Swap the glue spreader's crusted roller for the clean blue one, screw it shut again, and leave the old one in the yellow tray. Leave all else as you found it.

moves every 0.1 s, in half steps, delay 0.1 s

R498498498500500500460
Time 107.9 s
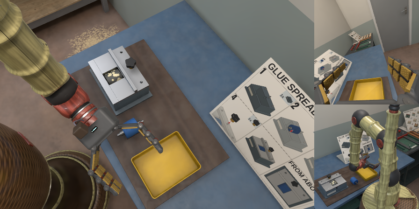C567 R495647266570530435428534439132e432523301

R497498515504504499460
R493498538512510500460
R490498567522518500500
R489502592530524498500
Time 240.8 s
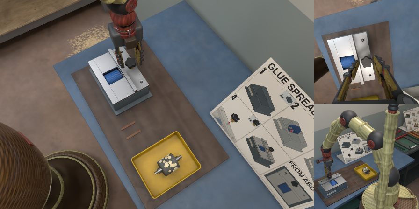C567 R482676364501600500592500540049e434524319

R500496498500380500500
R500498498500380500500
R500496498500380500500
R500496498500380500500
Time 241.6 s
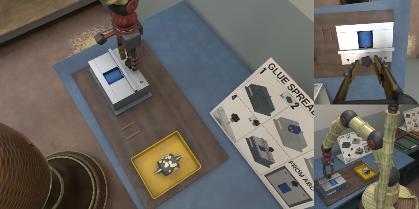C567 R483676365500600501439500579049e434524318

R499496496500384500500
R500496498500398498500
R500496498500418498476
R498496498500444500500
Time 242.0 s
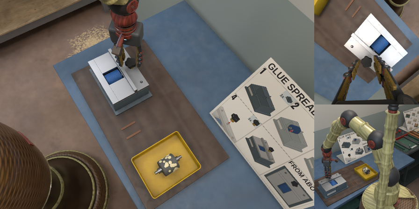C567 R482676364500600501402500521049e434524318

R500498498500466500500
R500498498500484500500
hold
hold
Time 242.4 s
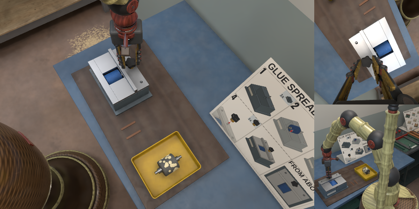C567 R482676364500600500400500492038e434525318

hold
hold
R500496498500546500500
R500496498500590500500
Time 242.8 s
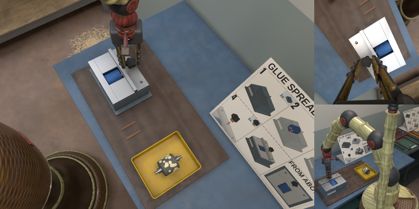C567 R482676364500600500400500494037e434524318

R500496498500612500500
R498496498500614500500
R498496498502616500500
R500496498502614500500
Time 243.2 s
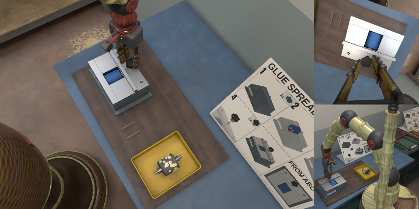C567 R482676364500600500426500567037e434524318

R500496498502614500500
R500496498502614502500
R500498498502614502500
R500498498502614502500
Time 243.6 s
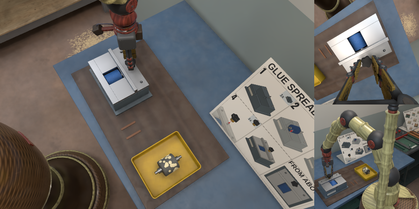C567 R482676364501600500498500600037e434524318

R500498498502616500500
R500498498502610500500
R500498498502584500500
R500498498502558500500
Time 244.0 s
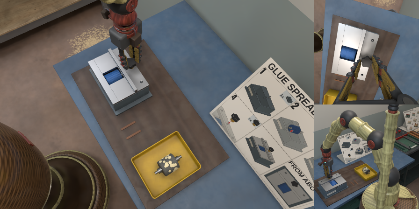C567 R482676364500600499569501572037e434525319

R500498498502542500500
R500498498502540500500
R500498498502540500500
R500498498502540500500
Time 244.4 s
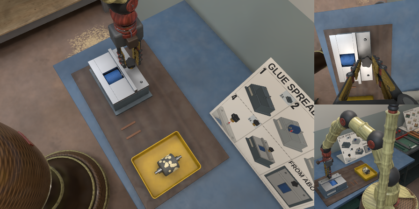C567 R482676364500600499588500547037e434525319

R500498498502538500500
R500498498502536500500
R500498498502526500500
hold
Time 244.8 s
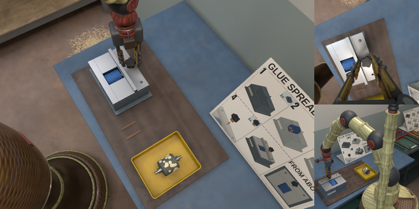C567 R482676364500600499597500524037e434525319

hold
R500498498502504498529
hold
hold
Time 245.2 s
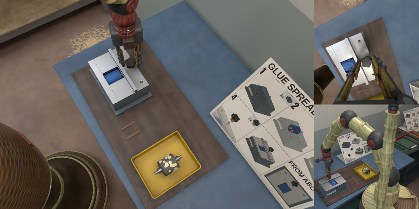C567 R482676364500600499598500522037e434525319

hold
hold
R500496498500500500500
hold
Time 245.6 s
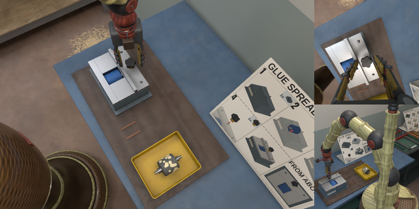C567 R482677364501600500598499521057e434525319

hold
R500492498
R497474496
R497452494502500498500
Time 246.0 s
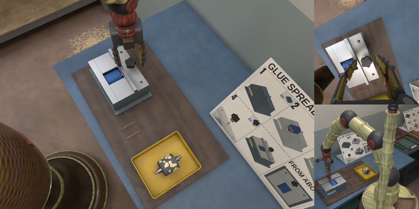C567 R482676364500600500598500521066e434525319

R487432486507500493500
R475424474514500487500
R462434462519500480500
R457452457522500477500
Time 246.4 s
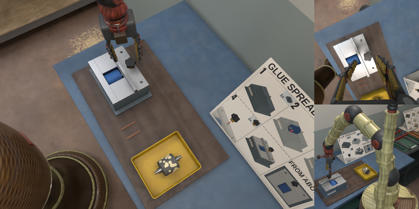C567 R479663361507600507597491521066e426514312

R455462458524500475500
R460464461522500475500
R467470468519500480500
R475478474514500487500
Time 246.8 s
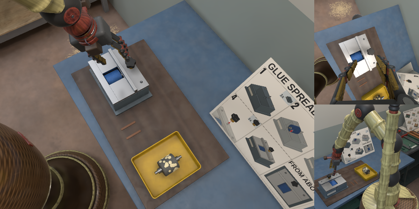C567 R471656354523595521595473518066e412503298

R481482477510500490500
R482480479510500490500
R479480477510500488500
R477480478510500488500
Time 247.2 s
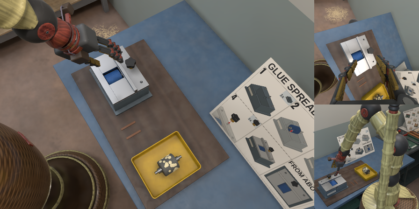C567 R467652350531590530592463515066e405500291

R480482479510502488500
R482482481510502490500
R482484481510500490500
R482482481510500490500
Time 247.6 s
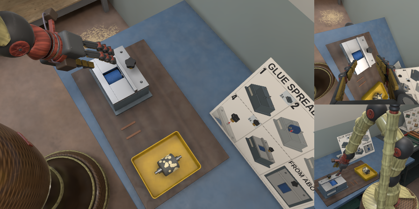C567 R462648345540584537588453511066e398498285

R484486483509500492500
hold
R499496496
hold
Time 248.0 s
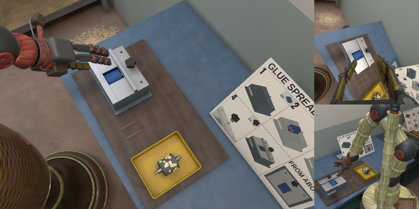C567 R460646343544580541585449509066e394498281

hold
hold
hold
hold
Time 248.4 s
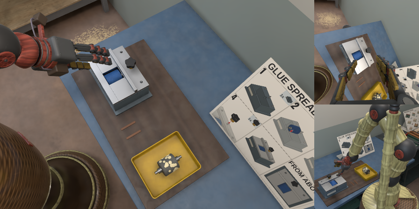C567 R460646343543580541586449509066e394498281

hold
hold
hold
hold
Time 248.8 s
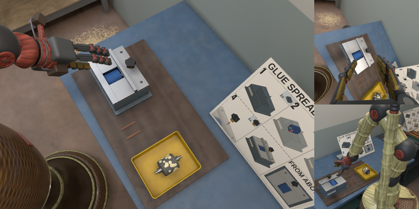C567 R460646343543580541586449509066e394498281

hold
hold
hold
hold
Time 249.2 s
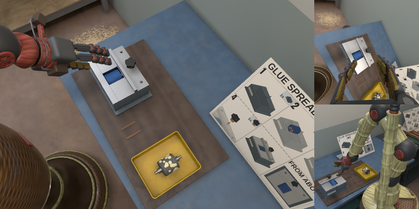C567 R460646343543580541586449509066e394498281

done
